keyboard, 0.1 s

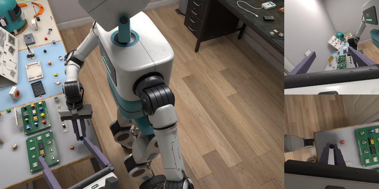R -263 986 528, 3 94 -34, -100 0 -10, 16. L -209 643 297, -65 7 76, 74 32 60, 128. Base. Camera 1814, 2 78 62, 100 -2 0

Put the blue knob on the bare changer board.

R> a20 r4 s2 e2 x16
